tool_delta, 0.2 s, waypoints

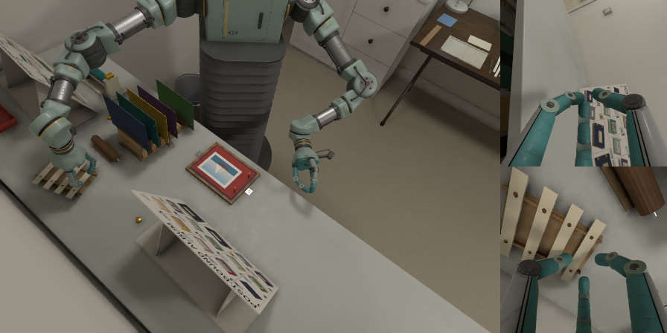R -439 912 544, 0 100 0, 94 0 -35, 39, tips 0 -28 147, 24 14 146, -23 14 146. L 307 874 525, 6 8 -100, 19 -98 -7, 9, tips 0 23 147, 7 -3 146, -7 -3 146. Base. Camera 968, 10 82 56, 99 -12 0

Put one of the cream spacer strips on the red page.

R498500521500500500501t500499500i500500500m500500500 L500500500500500500498t500500500i498500499m502500499 B500500500
